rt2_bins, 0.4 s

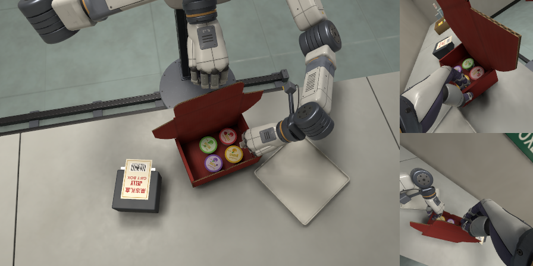R 532 -41 324, 5 7 -100, 100 0 5, 0, tips 15 44 124, 21 54 126, 4 50 125, -13 51 122, -27 53 109. L 608 64 66, -14 -1 -99, -4 100 0, 4, tips 17 -37 124, 24 -57 126, 6 -54 125, -10 -42 56, -22 -42 51. Base. Camera 873 -140 883, -36 6 -93, 18 98 -1

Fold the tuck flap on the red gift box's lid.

0 128 128 128 128 128 128 255 128 128 128 128 128 128 128 128 128 128 128 128 128 128 128 136 129 125 128 128 109 255 128 128 128 128 128 128 128 128 128 128 128 128 128 128 128 128 128 128
